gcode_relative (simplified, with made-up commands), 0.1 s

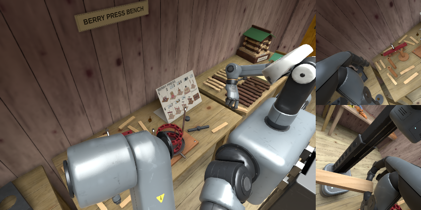R 348 -362 299, 5 11 -99, -74 68 3, 10, tips 17 27 108, 25 63 109, 6 45 63, -14 43 56. L 240 481 654, 0 0 -100, -100 0 0, 96, tips 17 13 122, 29 -106 123, 6 -107 125, -18 -107 121. Base. Camera -5 522 1057, 57 -49 -66, -66 -75 -1

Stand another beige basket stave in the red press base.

T1 G91 G1 X10.3 Y20.3 Z5.4 A3.2 B-2.3 C-5.5 S0.0
T1 M100 (thumb) 0.0 1.0 -0.5
T1 M100 (index) -0.5 -0.5 -1.0
